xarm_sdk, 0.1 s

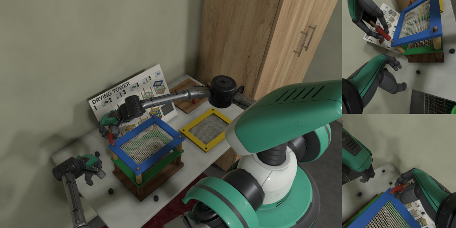R 562 176 269, 2 2 -100, 93 37 3, 14, tips 15 33 124, 23 61 125, 6 63 125, -10 42 56, -22 42 51. L 507 308 192, 0 1 -100, -58 82 1, 46, tips 15 -16 124, 24 -77 125, 6 -77 125, -10 -40 65, -21 -39 59. Base. Camera -112 528 1139, 49 -50 -71, -70 -71 2
right.set_servo_cartesian([562.3, 176.1, 268.8, 178.4, -0.4, 112.0])
right.set_gripper_position(124)
right.move_thumb(15.2, 33.1, 123.6)
right.move_index(23.4, 61.3, 125.0)
right.move_middle(5.7, 63.0, 124.6)
right.move_ring(-10.5, 41.8, 55.9)
right.move_little(-22.0, 42.0, 50.7)
left.set_servo_cartesian([507.0, 307.7, 191.9, 179.7, 0.4, -144.8])
left.set_gripper_position(408)
left.move_thumb(15.2, -16.2, 124.2)
left.move_index(23.5, -77.2, 125.2)
left.move_middle(5.9, -77.4, 125.2)
left.move_ring(-9.5, -40.0, 65.5)
left.move_little(-21.5, -38.9, 59.0)
base.move(0.0, 0.0, 0.0)

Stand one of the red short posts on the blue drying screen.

right.set_servo_cartesian([561.7, 175.3, 255.8, 177.8, -0.5, 112.0])
right.set_gripper_position(4)
right.move_thumb(17.0, 46.7, 119.5)
right.move_index(22.3, 54.2, 122.8)
right.move_middle(5.5, 56.2, 121.9)
right.move_ring(-10.7, 42.1, 55.8)
right.move_little(-21.3, 41.2, 51.3)
left.set_servo_cartesian([506.9, 307.6, 191.9, 179.7, 0.4, -144.8])
left.set_gripper_position(411)
left.move_thumb(15.3, -16.0, 124.2)
left.move_ring(-9.6, -40.4, 65.0)
left.move_little(-21.3, -39.0, 58.4)
base.move(-0.2, 0.1, 0.0)
